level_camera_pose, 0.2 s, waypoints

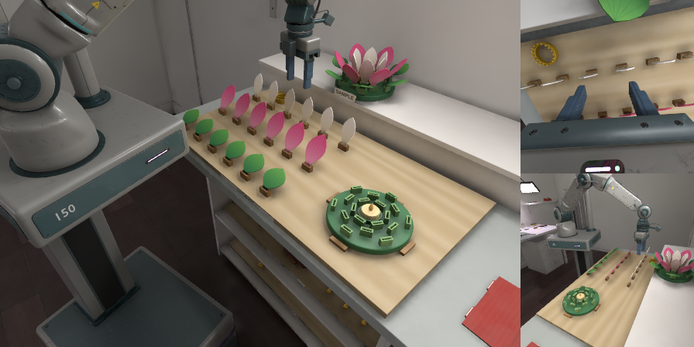R 97 402 898, 2 100 -2, 56 -3 -83, 62. Base. Camera 549, -1 63 77, 100 2 0
R524600474502600498556497417062 B500500500

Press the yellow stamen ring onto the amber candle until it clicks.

R521600488504600500556498417062 B499500500
